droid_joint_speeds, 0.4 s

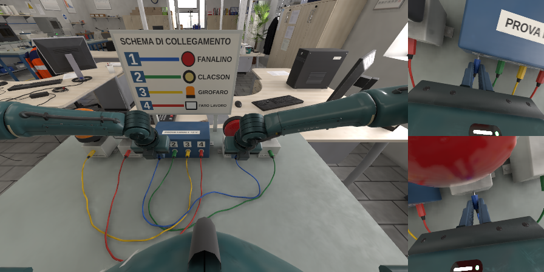R joints 107 34 -118 116 -110 65 -92, 470 -122 55, 40 -1 -92, 0 -100 1, 13. L joints 104 44 -114 117 71 -68 78, 469 173 53, 35 1 -94, 2 -100 -1, 13. Torso joints 363. Base. Head 0 40. Camera 114 0 450, 77 0 -64, 0 -100 0

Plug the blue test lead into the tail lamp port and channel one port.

[-0.03, -0.04, 0.01, -0.16, 0.05, -0.04, -0.13, 1.00, -0.03, -0.05, 0.02, -0.18, 0.05, 0.03, -0.14, 1.00, 0.000, -0.001, 0.000, 0.000, 0.00, 0.00]
